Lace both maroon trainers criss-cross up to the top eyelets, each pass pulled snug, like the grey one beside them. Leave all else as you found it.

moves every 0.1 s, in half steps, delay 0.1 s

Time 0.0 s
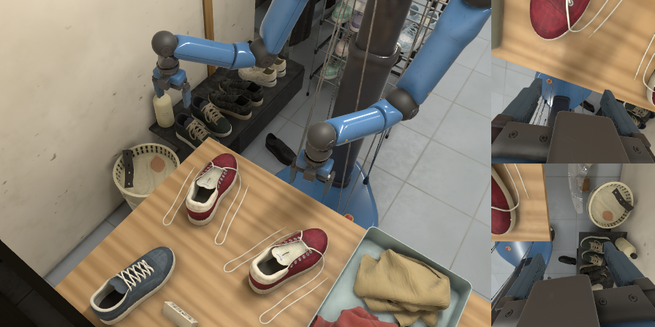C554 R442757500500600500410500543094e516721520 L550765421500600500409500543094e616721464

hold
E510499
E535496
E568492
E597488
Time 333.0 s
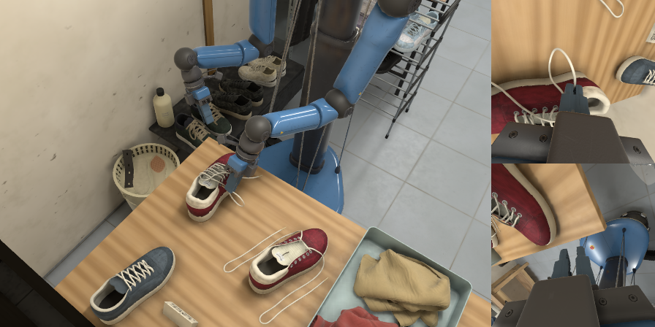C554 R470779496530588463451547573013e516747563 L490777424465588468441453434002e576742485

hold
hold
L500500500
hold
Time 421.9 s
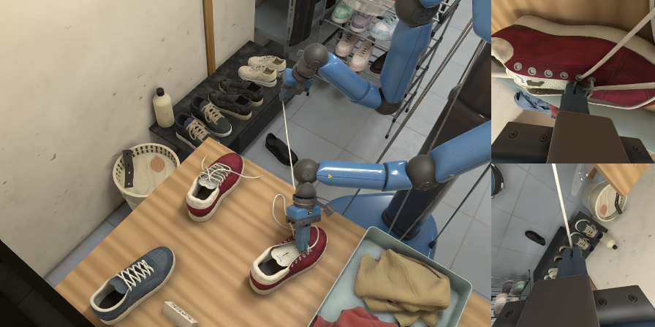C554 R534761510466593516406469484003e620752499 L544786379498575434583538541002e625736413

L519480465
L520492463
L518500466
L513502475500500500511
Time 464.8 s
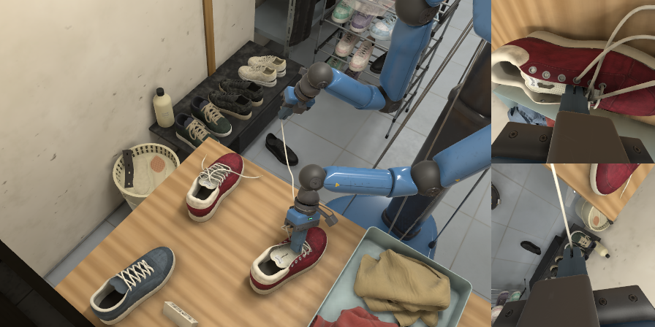C554 R532763489460591513409462483003e621751500 L540786379488583445579541545002e627737411

L505486491484498492500
L506480487491508495500
L511478478
L514474469
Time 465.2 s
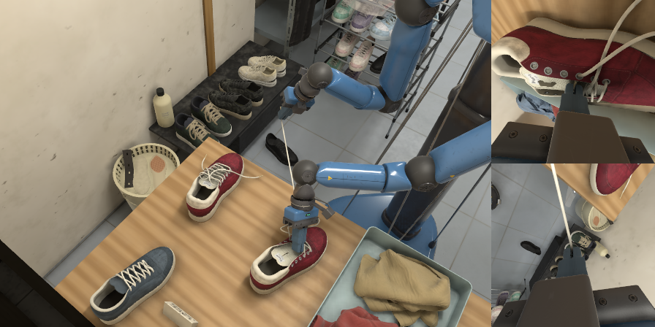C554 R532763489460591513409463483003e621752500 L541784377494576436581541542002e624735412

L519482460
L522492460
L521498466
L516502474500500500511
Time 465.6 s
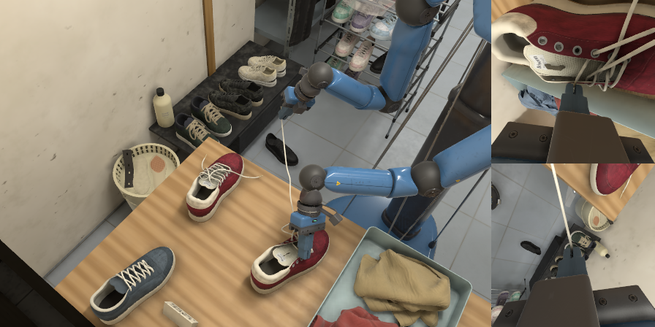C554 R532763489460591513409462483003e621751500 L545780368494576436582541541002e629738409

L507502485
hold
L502500501
hold
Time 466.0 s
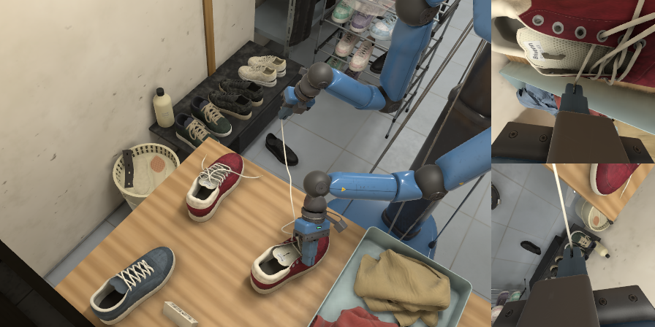C554 R532763489460591513409462483003e621751500 L547781365494576436582541541003e630739408

hold
L499500502
L492498516510498495500
L486498531520498491500
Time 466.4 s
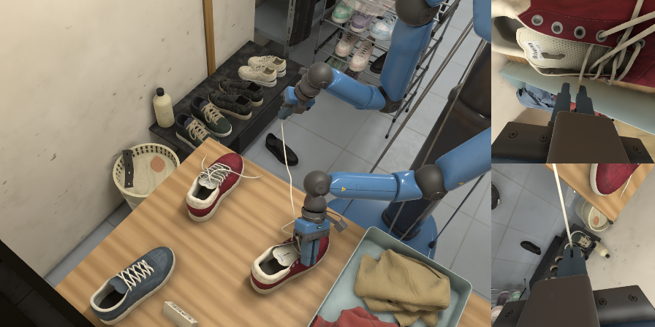C554 R532763489460591513409462483003e621751500 L547781366495577436582540542013e628738408

L480504532522506499500
L479514527520514510500
L483514520518518516500
L489508519517516518500
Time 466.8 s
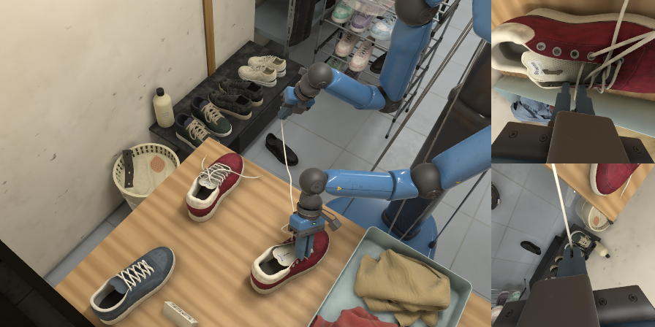C554 R532763489460591513409463483003e621751500 L543782372492585448584534543013e627737407

L493506515517514518500
L494504510516512517500
L497500505510508511500
hold
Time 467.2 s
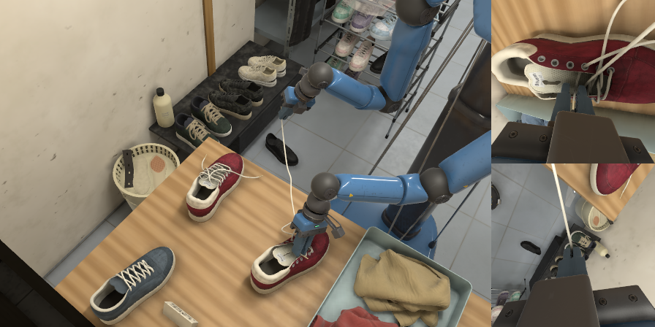C554 R533763489460591513409462483003e621751500 L541784375476589461583540538013e634741406

L500500500
hold
hold
hold
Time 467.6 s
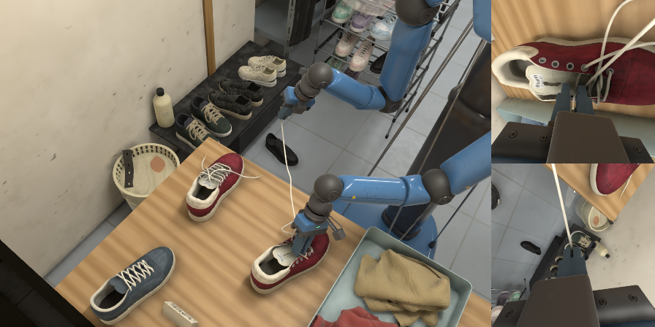C554 R532763489460591513409463483003e621751500 L541783375474589462583541538013e635741406

hold
hold
hold
L503500499502496501500
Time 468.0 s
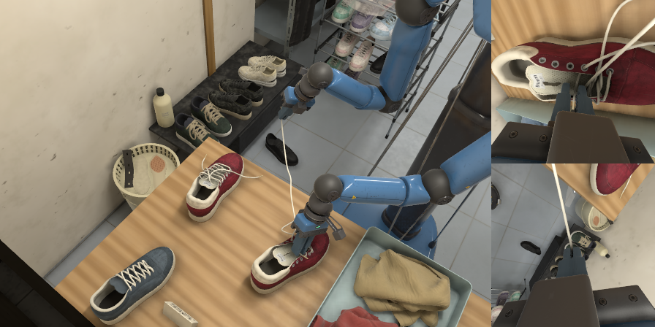C554 R532763489460591513409462483003e621751500 L541783375474589462583541538013e635741406

L507500497501492503500
L507502497501492503500
L504502498502492504500
hold
